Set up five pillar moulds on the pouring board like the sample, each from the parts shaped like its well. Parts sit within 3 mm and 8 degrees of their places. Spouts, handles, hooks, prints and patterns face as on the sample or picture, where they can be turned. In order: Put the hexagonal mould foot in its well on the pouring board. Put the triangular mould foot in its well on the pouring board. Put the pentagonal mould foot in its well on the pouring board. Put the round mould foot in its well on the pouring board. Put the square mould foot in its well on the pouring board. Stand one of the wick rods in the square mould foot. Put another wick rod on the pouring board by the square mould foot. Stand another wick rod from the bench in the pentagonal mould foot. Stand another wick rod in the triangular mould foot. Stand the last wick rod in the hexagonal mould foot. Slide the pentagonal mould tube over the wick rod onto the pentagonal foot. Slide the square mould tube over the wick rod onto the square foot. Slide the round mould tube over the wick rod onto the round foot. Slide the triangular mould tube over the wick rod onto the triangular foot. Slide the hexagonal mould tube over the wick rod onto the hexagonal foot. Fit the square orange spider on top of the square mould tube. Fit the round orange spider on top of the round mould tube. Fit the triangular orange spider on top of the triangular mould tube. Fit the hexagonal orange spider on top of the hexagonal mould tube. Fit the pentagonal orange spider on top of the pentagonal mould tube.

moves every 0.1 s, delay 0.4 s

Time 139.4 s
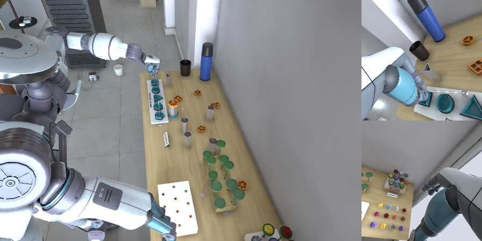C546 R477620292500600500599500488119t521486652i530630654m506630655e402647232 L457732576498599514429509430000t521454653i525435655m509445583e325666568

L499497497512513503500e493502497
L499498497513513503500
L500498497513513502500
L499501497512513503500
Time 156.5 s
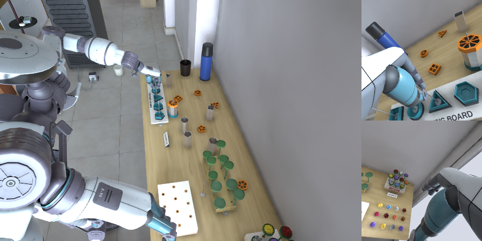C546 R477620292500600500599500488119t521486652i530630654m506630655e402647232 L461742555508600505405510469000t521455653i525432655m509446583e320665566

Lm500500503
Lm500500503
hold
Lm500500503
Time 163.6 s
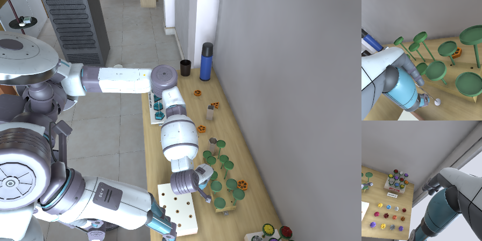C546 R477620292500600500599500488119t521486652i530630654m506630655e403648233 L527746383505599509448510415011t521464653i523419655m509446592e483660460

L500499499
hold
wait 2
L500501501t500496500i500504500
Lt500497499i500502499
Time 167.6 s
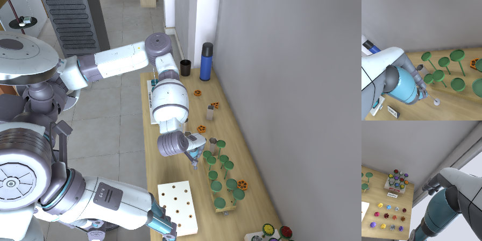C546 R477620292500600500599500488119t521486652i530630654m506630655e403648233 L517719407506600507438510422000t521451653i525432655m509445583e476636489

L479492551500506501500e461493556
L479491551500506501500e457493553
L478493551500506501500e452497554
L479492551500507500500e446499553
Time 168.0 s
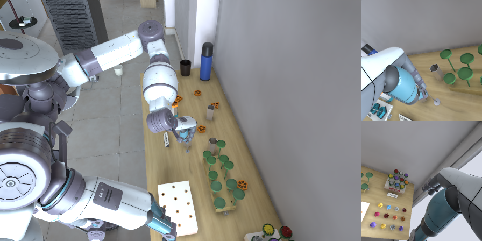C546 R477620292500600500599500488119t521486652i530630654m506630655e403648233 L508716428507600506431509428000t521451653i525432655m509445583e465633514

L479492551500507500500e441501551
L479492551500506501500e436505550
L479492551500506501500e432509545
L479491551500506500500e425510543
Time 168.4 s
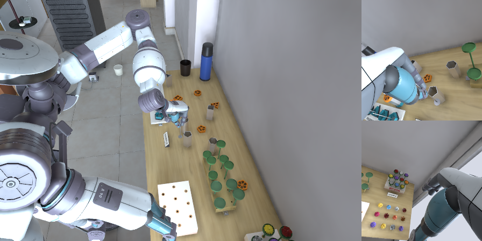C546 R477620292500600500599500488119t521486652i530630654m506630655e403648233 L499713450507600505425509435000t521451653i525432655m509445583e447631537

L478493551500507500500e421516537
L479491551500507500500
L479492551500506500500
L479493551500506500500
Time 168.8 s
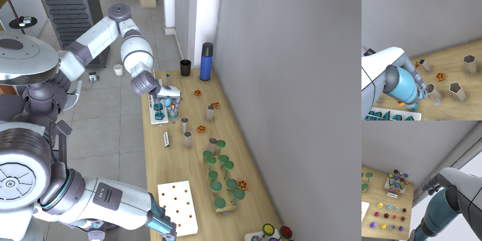C546 R477620292500600500599500488119t521486652i530630654m506630655e403648233 L491709472507600504418508443000t521451653i525432655m509445583e420633558

L479492551500507500500
L479492551500507500500
L479494551500507500500e424535498
L479498551500506500500e431538492
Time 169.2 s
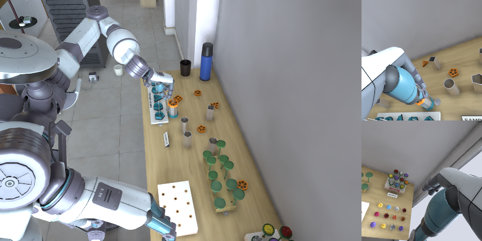C546 R477620292500600500599500488119t521486652i530630654m506630655e402647232 L481706493507600504413508451000t521451653i525432655m509445583e385642572

L480509549500506500500
L483520544500506500500
L487536532500504501500
L493547517500502500500e478512492
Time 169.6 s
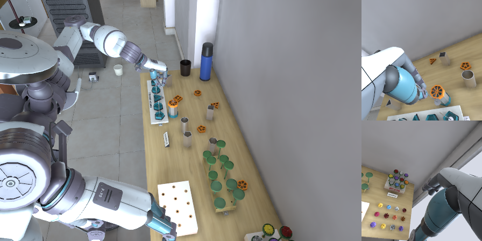C546 R477620292500600500599500488119t521486652i530630654m506630655e402648232 L472703515508600503409508460000t521451653i525432655m509445583e351656574

L497549506500501500500
L500544501
L500538500
L500529500
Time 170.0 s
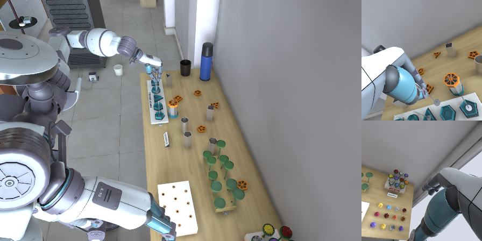C546 R477620292500600500599500488119t521486652i530630654m506630655e403648233 L465711533507600501406507468000t521451653i525432655m509445583e330668569

L500521500
L500515499
L500507499
hold
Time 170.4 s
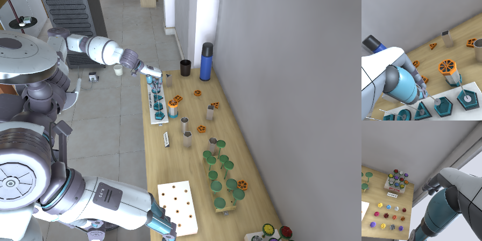C546 R477620292500600500599500488119t521486652i530630654m506630655e402647232 L464730534507600501405507469000t521451653i525432655m509445583e328668568

hold
L499502500502500499500
L498504499503500498500e499498500
L498506499502500498500e499493501
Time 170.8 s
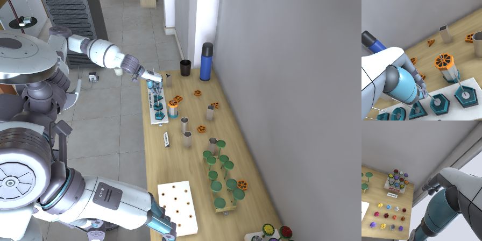C546 R477620292500600500599500488119t521486652i530630654m506630655e402647232 L464737534507600501405507469000t521451653i525432655m509445583e329667569

L499507499
L501505499t502494499i501508498
L500506500
L500506500
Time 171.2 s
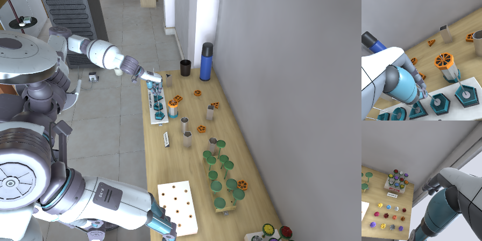C546 R477620292500600500599500488119t521486652i530630654m506630655e402648232 L464737534509600504405509469000t521451653i525432655m509445583e328667569

L500505500
L500503500
hold
hold
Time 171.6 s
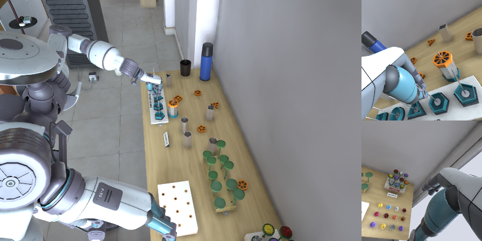C546 R477620292500600500599500488119t521486652i530630654m506630655e403648233 L464740534509599504406510469000t522452654i525433656m509445583e329665569

hold
Lt501496499i501503499
Lt500499500i500501500
Lt500501500i500499500
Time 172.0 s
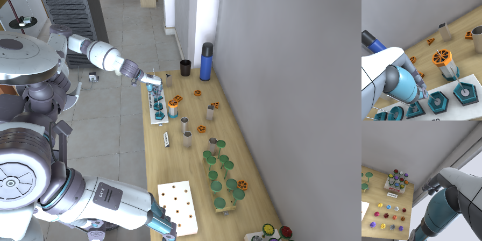C546 R477620292500600500599500488119t521486652i530630654m506630655e403648233 L464742534509599504406510469000t522452654i525433656m509445583e329665569

Lt500501500
Lt500501500i500499500
Lt500501500i500499500
Lt500505499i499495499m500500501
Lt500507499i499493499m500501505
Lt500508499i499491499m500501506
Lt500506500i499493500m500500506
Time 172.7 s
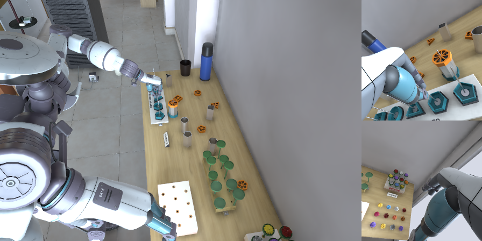C546 R477620292500600500599500488119t521486652i530630654m506630655e403648233 L464742534509599504406510469000t521453654i525431656m509445583e329665569

Lm500501504
Lm499500503
hold
hold
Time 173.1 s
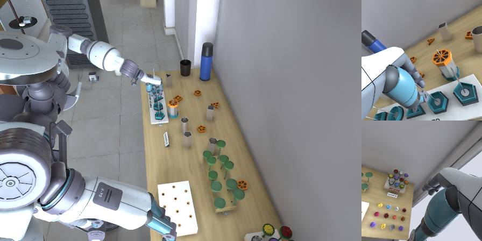C546 R477620292500600500599500488119t521486652i530630654m506630655e403648233 L464742534509599504406510469004t521460653i524425655m509446588e329665569

L500495500m500500501
L500491500
L500488500
L500488500
L500492500
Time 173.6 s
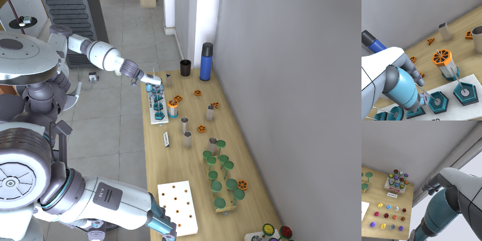C546 R477620292500600500599500488119t521486652i530630654m506630655e403648233 L464742534509599504406510469009t521463654i523421655m508446592e329665569

hold
hold
hold
Lt500501500i500498501m500500501
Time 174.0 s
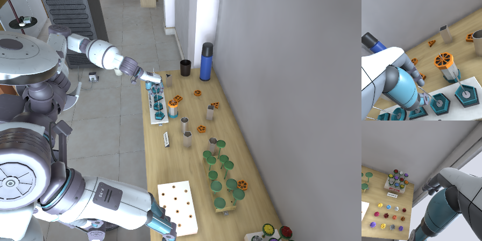C546 R477620292500600500599500488119t521486652i530630654m506630655e403648233 L464737534510599504406510469009t521463654i523421655m508446593e328665569

Lt500512502i500486502m499498514
Lt500530502i504469502m499488538
Lt500541500i508459500m499453556
Lt500538496i506471498m501429544
Lt500524495i507482497m502438521
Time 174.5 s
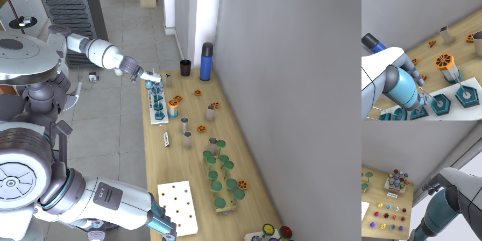C546 R477620292500600500599500488119t521486652i530630654m506630655e403648233 L464736534509599504406510469010t521464654i523419656m508446594e328665569

Lt500511497i504490498
Lm501489500
hold
hold
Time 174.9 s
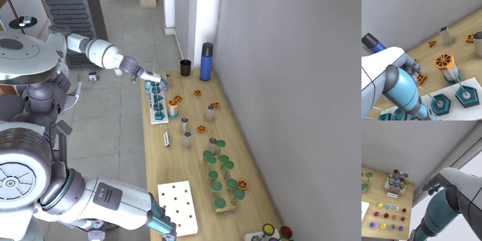C546 R477620292500600500599500488119t521486652i530630654m506630655e403648233 L464736534509599504406510469102t521507654i530378656m508390654e328665569

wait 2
L500488500t500493502i500501501m500502500
L501476498t500490502i500505501m500505500
L506468491500502500500t500487501i500508500m500508500
L513468480500505501500t500488500i500510500m500510500e518496506
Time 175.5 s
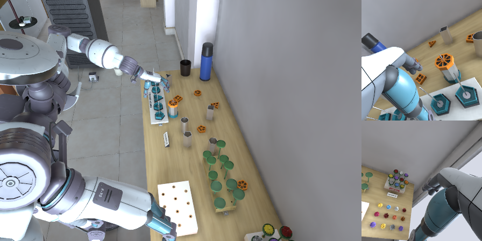C546 R477620292500600500599500488119t521486652i530630654m506630655e403648233 L464736534509599504406510469119t521514652i533372654m509370655e328665569

L521478468499509502500t500490500i500510500m500511500e536492509
L527491459499511502500t500491500i500510500m500511500
L530503455499511502500t500490500i500510500m500511500
L530508454500511502500t500489500i500510500m500511500
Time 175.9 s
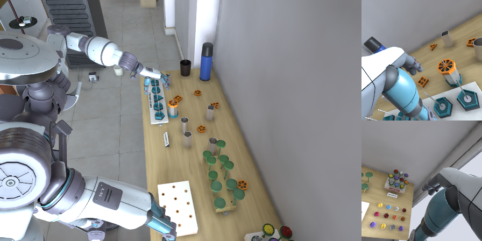C546 R477620292500600500599500488119t521486652i530630654m506630655e403648233 L465728533510599504405511470107t521504654i533378655m509375655e328664569

L529510454500512502500t500490500i501510500m500511500
L529510454499512501500t500492500i501510500m500511500
L529510455499512501500t500501500i500500499m500501500e561484497
L529511455499512501500t500497499i500501499m500502499e562483493
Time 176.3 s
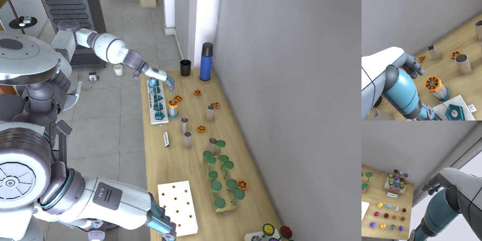C546 R477620292500600500599500488119t521486652i530630654m506630655e403648233 L475723517508600502402508484081t521492654i533391655m509389655e347659573

L529510455500512501500t500501500i500503500m500503500
L529511454500511502500t500501500i500501500m500501500
L529511455500511502500t500497500i500502500m500502500
L529512456500512501500t500499500i500501500m500501500e557494480
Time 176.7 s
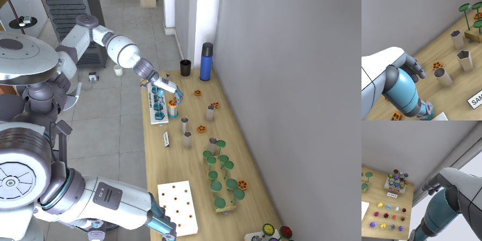C546 R477620292500600500599500488119t521486652i530630654m506630655e403648233 L487727497505600501400505501060t521482654i534402655m509401655e373652574

L527515458499511501500i500501500m500501500e553496478
L524517462499510501500t500496500i500503500m500503500e548498478
L517520472500507501500t500499500i499500500m500501500
L510518484500504500500t500496500i500502500m500502500
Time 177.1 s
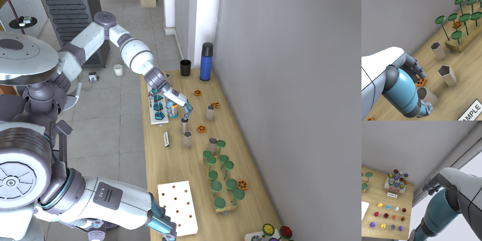C546 R477620292500600500599500488119t521486652i530630654m506630655e403648233 L499732478502600501402502518060t521482653i534402654m509401654e400647568

L505509494t500501500i500500501m501500500
L500504499i501500500m501500500
Lm500499500
Lm499500500
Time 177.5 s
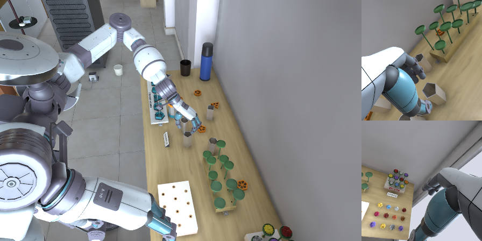C546 R477620291500600500599500488119t521486652i530630654m506630655e403648233 L509740462499600501405499532054t521479653i534404654m509404654e421647560

L500501500
L500506500i499500500
L500511501
L500513501
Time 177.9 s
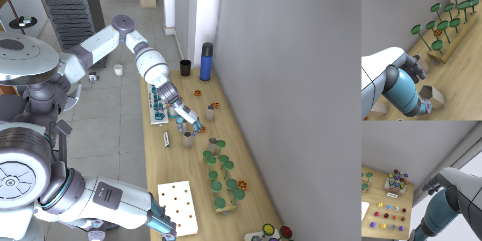C546 R477620292500600500599500488119t521486652i530630654m506630655e403648233 L510742460500600500405500533055t521480653i534405655m510404654e423648558

L500513501
L500512500
L500513500e502504499
L500511500
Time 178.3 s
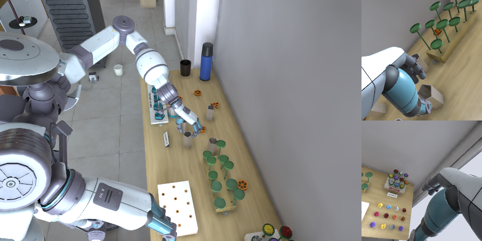C546 R477620292500600500599500488119t521486652i530630654m506630655e403648233 L510744460500600500405500533055t521480653i533404654m509404654e423649558

L500509500
hold
hold
hold
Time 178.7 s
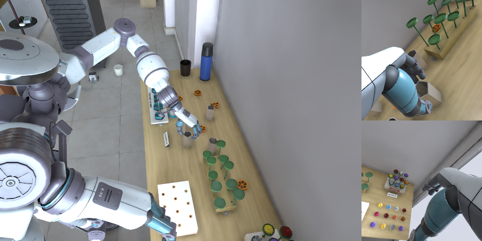C546 R477620292500600500599500488119t521486652i530630654m506630655e403648233 L510750461500600500405500533055t521480653i533404654m509404654e424652558

hold
L500501500t500498500i500501500m500502500
L500502500t500495500i500504500m500505500
Li500504500
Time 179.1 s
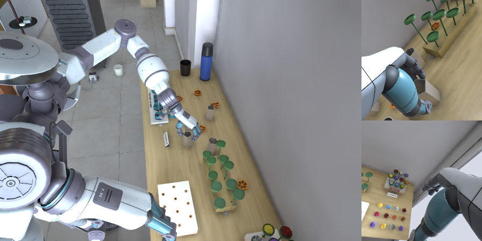C546 R477620292500600500599500488119t521486652i530630654m506630655e403648233 L510752461500600500405500533055t521480653i533404654m509404654e424653558

Lt500495500i500504500m500505500
Lt500496500i500504500m500505500
Lt500496500i500504500m500505500
Lt500496500i500504500m501505500
L500499500t500496500i500504500m501505500
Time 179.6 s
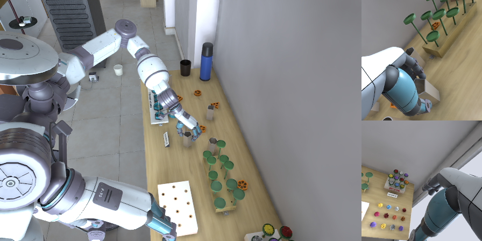C546 R477620292500600500599500488119t521486652i530630654m506630655e403648233 L510753461500600500405500533048t521476653i533407654m509408654e424654558

L500491500t500496500i500504500m500505500
L499480501500501500500t500501500i500504500m499500500
L496467504500502500500t500494499i500501500m500503499e488480506
L492459509500504500500t501483496i500505499m500507497e480476509
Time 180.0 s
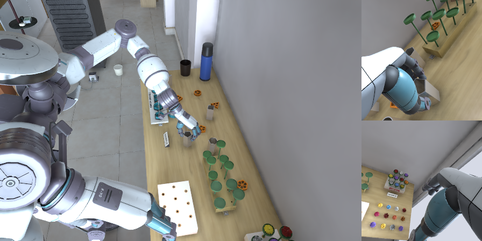C546 R477620292500600500599500488119t521486652i530630654m506630655e403648233 L510753461500600500405500533038t522472653i533412654m509414654e424654558

L486456517500507500500t502473493i499509497m500512496e469474514
L479459525500511500500t502472492i499513497m499514495
L473466533500514501500
L471468537500515501500t502473492i498514497m499515495
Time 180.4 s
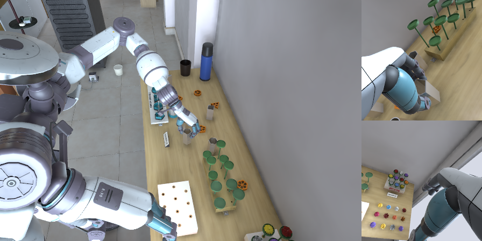C546 R478620292500600500599500488119t521486652i530630654m506630655e403648233 L510745461500600500406500534036t522472654i533415655m509416655e422649559

L468476540500516501500
L467479540500517501500
L467480541500517501500e443513512
L467481541500518501500e447513509
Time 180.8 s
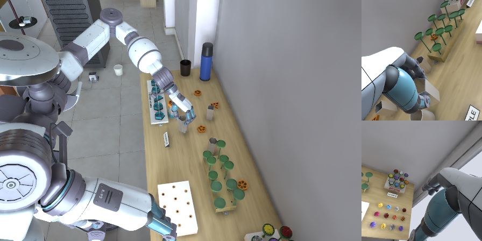C546 R477620291500600500599500488119t521486652i530630654m506630655e403648233 L502728471501600500412501547031t522468653i534416654m509416654e404641566

L467482541500518501500
L466485541500517502500
L468488541500517502500
L470495538500516501500
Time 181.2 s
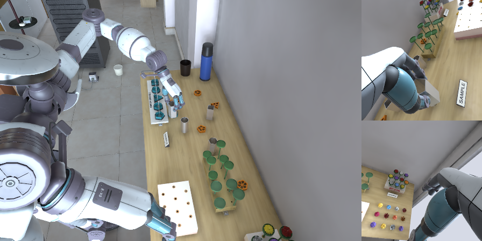C546 R477620292500600500599500488119t521486652i530630654m506630655e403648233 L488718488501600500426501567031t522468653i534416655m508417655e379645573

L478506528500512501500
L487513517501507502500
L495512507
Lt501479494i498510497m500511496
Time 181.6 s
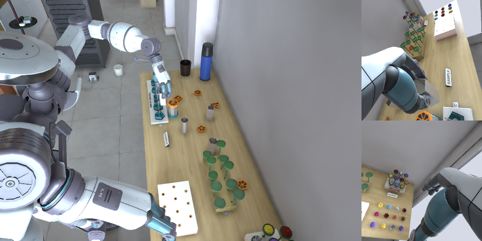C546 R477620292500600500599500488119t521486652i530630654m506630655e403648233 L474711505501600500445501583031t522468653i534416655m508417655e359653574

Lt501481495i498509497m500510496
hold
L499501501
L500503502499500501500
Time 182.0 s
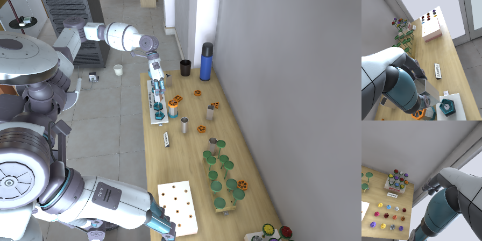C546 R477620292500600500599500488119t521486652i530630654m506630655e403648233 L468714513501600500455501589031t522468653i534416655m508417655e353656574

L501506502498501501500
L501509501498501501500
L500511500
L500512500
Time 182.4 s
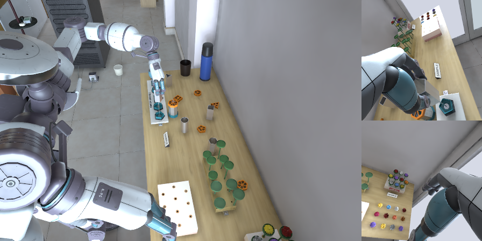C546 R477620292500600500599500488119t521486652i530630654m506630655e403648233 L468714513500600500455500589032t522469653i533416654m508417654e353656574

L500515500
L500522500
L500530500
L500536500
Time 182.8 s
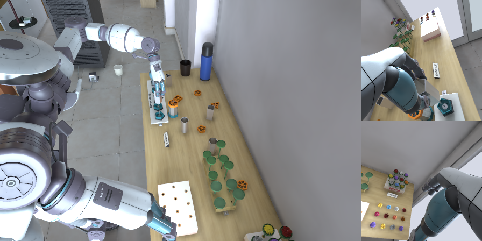C546 R477620292500600500599500488119t521486652i530630654m506630655e403648233 L468718513499600498456501590032t522468653i533416654m508417654e354656574

L500539500
L500536500t501478494i498510497m500511496
L500531500t501475493i498512497m500513496
L499523500t502472492i498513497m500514495
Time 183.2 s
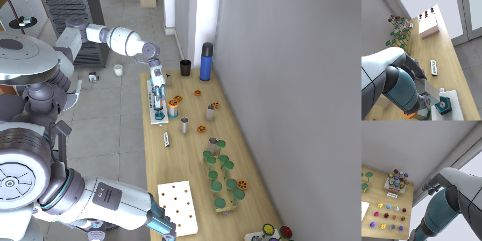C546 R477620292500600500599500488119t521486652i530630654m506630655e403648233 L468727513499600498456501590032t522468653i533416654m508417654e355656574

L499515500
L500507500
hold
L500503501
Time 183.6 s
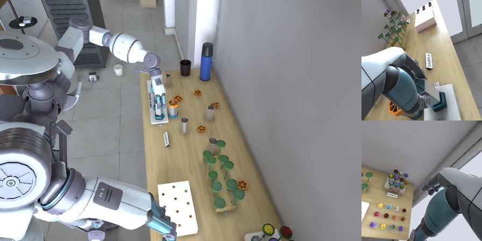C546 R477620292500600500599500488119t521486652i530630654m506630655e403648233 L468742513498600498456501590031t522468653i533416654m508417654e359657574

hold
hold
L500504500
L500506500
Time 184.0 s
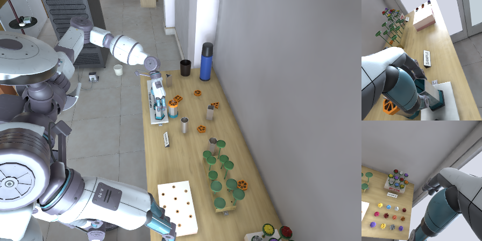C546 R477620291500600500599500488119t521486652i530630654m506630655e403648233 L468745513499600498456501590031t522468653i533416654m508417654e360657574

L500507501
L500507501
L500508501
L500508501
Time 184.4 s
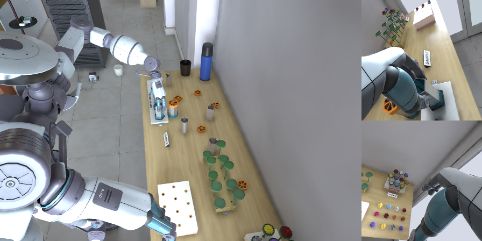C546 R477620292500600500599500488119t521486652i530630654m506630655e403648233 L468746513499600498456502590031t522468653i533416654m508417654e360657574

L500508501
L500509501
L500509501
hold
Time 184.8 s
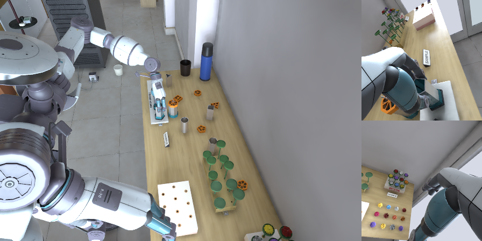C546 R477620291500600500599500488119t521486652i530630654m506630655e403648233 L468747513499600498456502590031t522468653i533416654m508417654e360657574

hold
L500508501
hold
L500506501
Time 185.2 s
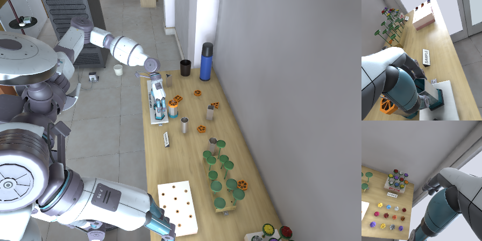C546 R477620291500600500599500488119t521486652i530630654m506630655e403648233 L468748513499600498456502590031t522468653i533416654m508417654e360657574

L500504501
L500502501
L500500501
L500498501
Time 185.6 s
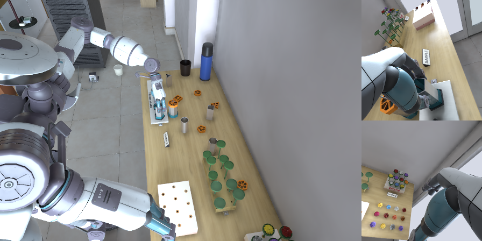C546 R477620291500600500599500488119t521486652i530630654m506630655e403648233 L468748513499600498456502590031t522468653i533416654m508417654e360657574

L500497500
L500497500
hold
hold
